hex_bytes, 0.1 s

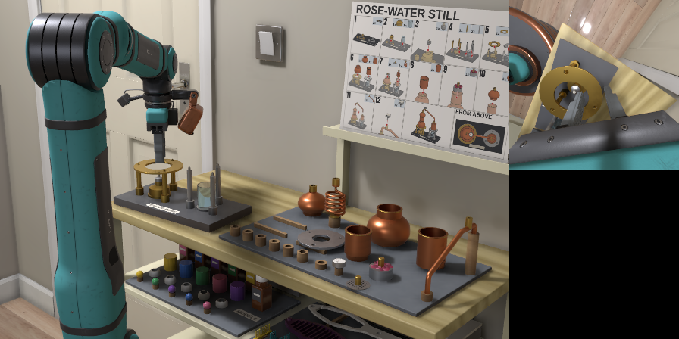R -227 490 1703, 0 100 0, -3 0 100, 37. Camera 598, 0 29 96, 100 0 0

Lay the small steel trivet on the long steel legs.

75076678A8058007E3A9D
